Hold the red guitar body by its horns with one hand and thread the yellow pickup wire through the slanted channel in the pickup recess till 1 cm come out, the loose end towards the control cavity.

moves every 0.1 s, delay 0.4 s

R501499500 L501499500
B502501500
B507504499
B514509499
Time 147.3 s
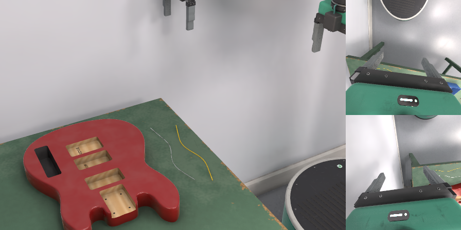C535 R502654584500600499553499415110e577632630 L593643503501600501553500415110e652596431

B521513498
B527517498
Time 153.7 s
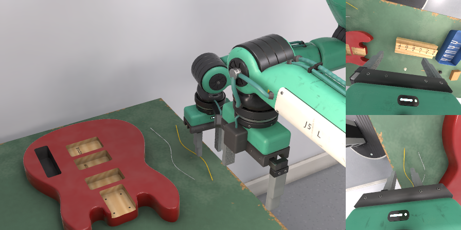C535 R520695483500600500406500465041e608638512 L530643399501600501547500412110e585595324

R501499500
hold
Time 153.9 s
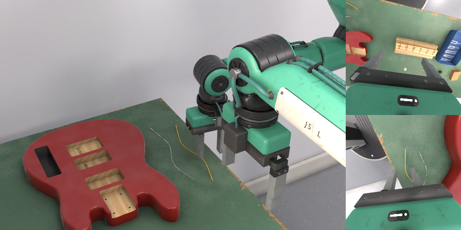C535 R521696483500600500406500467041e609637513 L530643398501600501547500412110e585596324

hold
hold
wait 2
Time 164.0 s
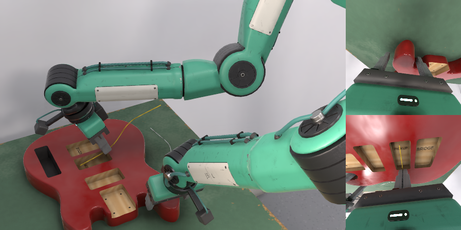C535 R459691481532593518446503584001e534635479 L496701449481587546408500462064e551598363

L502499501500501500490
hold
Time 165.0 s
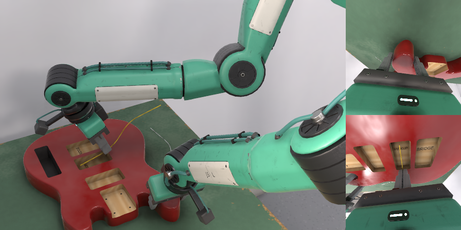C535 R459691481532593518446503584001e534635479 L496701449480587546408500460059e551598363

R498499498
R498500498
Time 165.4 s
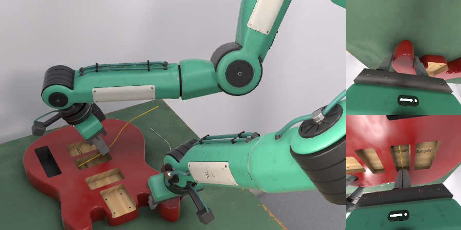C535 R457692480532593518446503584001e533634479 L496701449480587546408500460059e551598363

hold
hold
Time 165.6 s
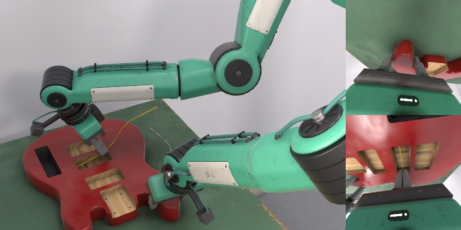C535 R456692480532593518446503584001e532634479 L496701449480587546408500460059e551598363

hold
R499500499
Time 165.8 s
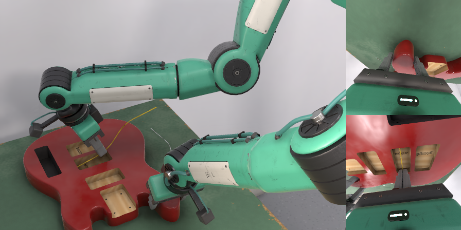C535 R456692479532593518446503584001e531634479 L496701449480587546408500460059e551598363

R495500497
R493500496
R494501496
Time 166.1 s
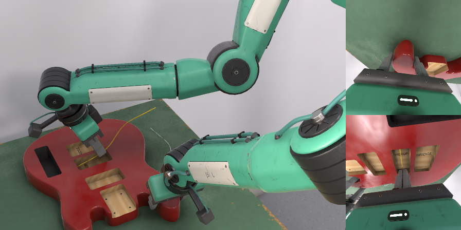C535 R455692479532593518446503584001e531633479 L496701449480587546408500461059e551598363

R495502496
R494501496
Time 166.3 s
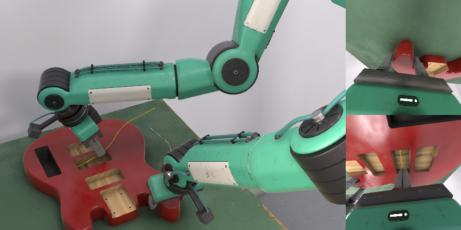C535 R455693479532593518446503584001e531633478 L496701449480587546408500461059e551598363

R493500496
R494501496
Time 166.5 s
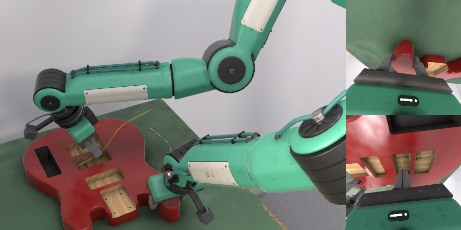C535 R453693478532593518446503584001e528632478 L496701449480587546408500461059e551598363

R494501496
R494501496
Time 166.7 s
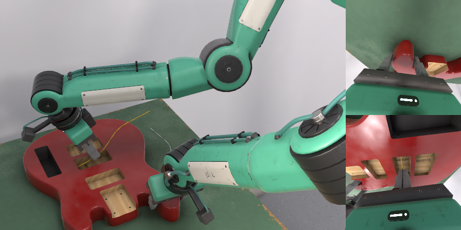C535 R452693477532593518446503584001e527631478 L496701449480587546408500461059e551598363

R494501497
R494501497
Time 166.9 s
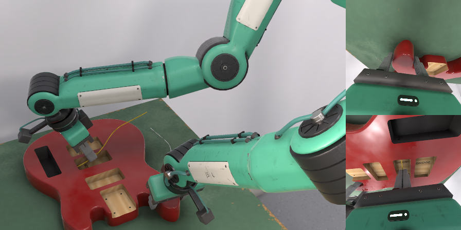C535 R450694476532593518446503584001e525630478 L496701449480587546408500461059e551598363

R494500496
R494500496
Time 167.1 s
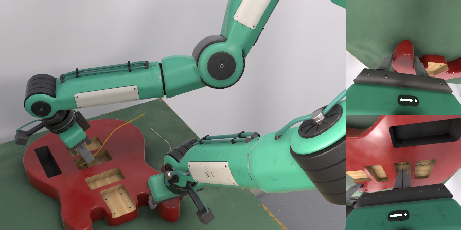C535 R448694475532593518446503584001e523629478 L496701449480587546408500461059e551598363

hold
hold
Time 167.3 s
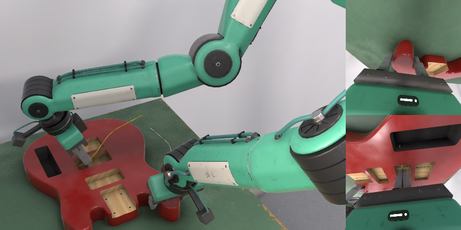C535 R447695475532593518446503584001e521628478 L496701449480587546408500461059e551598363

hold
hold
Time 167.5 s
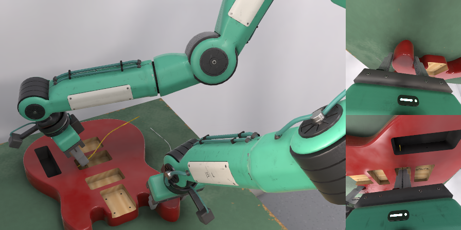C535 R445695474532593518446503584001e519627477 L496701449480587546408500461059e551598363

hold
R501499500500500500513 L502499501500501500521
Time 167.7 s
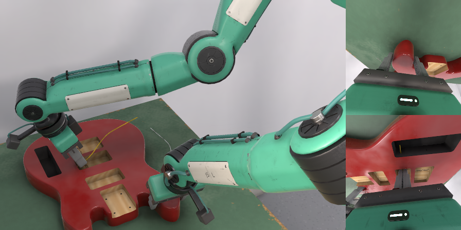C535 R445695473532593518446503584001e518626477 L496701449480587546408500461059e551598363

hold
hold
hold
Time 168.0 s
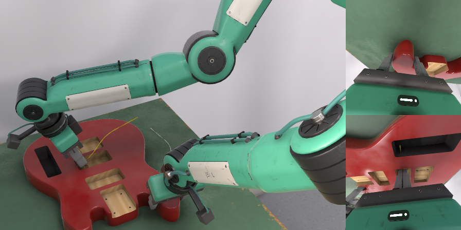C535 R445695473532593518446503584001e518626477 L496701449480587546408500461059e551598363

R502494500 L501494499
R503486500 L501486499
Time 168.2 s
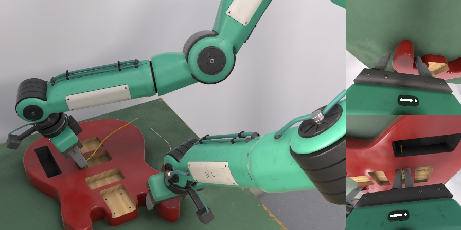C535 R445695473532593518446503584014e518626477 L496701449481587546408500461080e551598363

R503480500499500502503 L502474499
R502478500498500504500 L503462497
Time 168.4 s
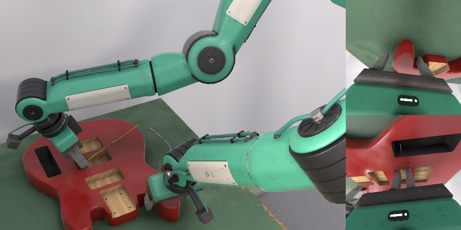C535 R445695474532593517446503584014e518626477 L496701449481587546408500461080e551598363

R500478499496500507507e512506500 L506457493e496473478
R498477498494500511500 L508458489e498471476
